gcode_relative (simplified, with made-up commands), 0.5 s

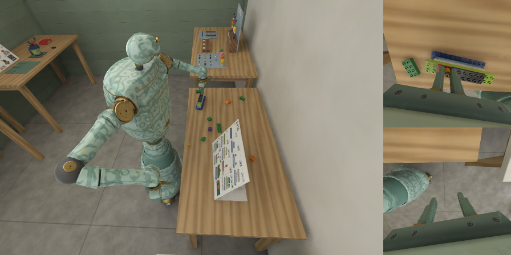R 282 -433 178, 1 0 -100, 48 -88 1, 50. L 224 558 92, 1 1 -100, 11 -99 0, 15. Base. Camera 582 -706 1087, -24 62 -74, 95 32 -3

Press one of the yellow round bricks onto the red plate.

T2 G91 G1 X0.3 Y-0.2 Z-4.4 A0.0 B0.0 C0.0 S0.0
